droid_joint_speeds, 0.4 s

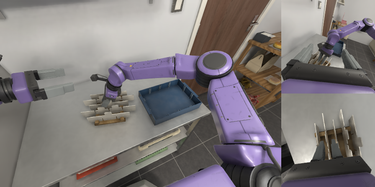R joints 109 22 64 86 110 54 -45, 551 29 111, 8 48 -87, 99 -17 0, 24. L joints 164 -14 -18 118 130 -106 88, 500 120 338, 34 -91 -26, -93 -36 3, 94. Torso joints 710. Base. Camera 125 -26 605, 64 -22 -74, -32 -95 0

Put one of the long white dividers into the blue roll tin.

[-0.06, -0.07, -0.01, -0.03, -0.02, -0.08, 0.06, 0.74, 0.00, 0.00, 0.00, 0.00, 0.00, 0.00, 0.00, 0.00, 0.000, 0.000, 0.000, 0.000]
